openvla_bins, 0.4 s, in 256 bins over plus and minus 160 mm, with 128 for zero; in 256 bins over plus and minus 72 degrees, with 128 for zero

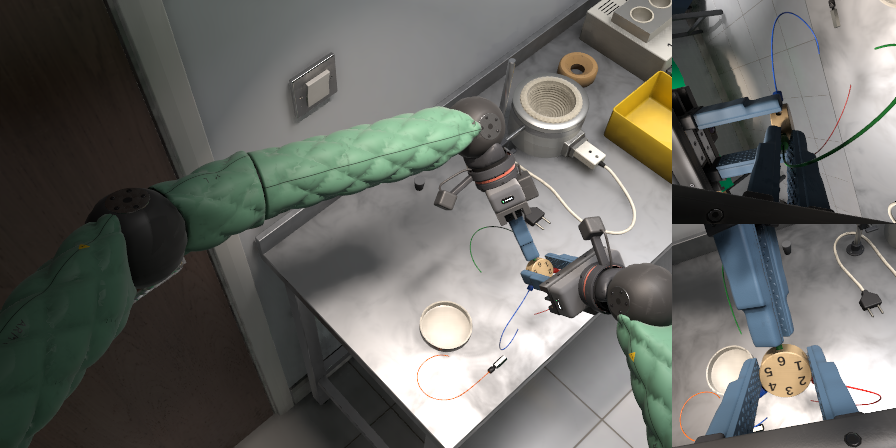R 311 68 1118, -36 -12 92, 82 -51 26, 39. L 292 39 1116, 45 85 26, 6 -32 94, 7. Camera 1190, -6 -53 -85

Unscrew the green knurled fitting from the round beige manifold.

128 128 128 128 128 128 68 127 128 129 111 97 118 52
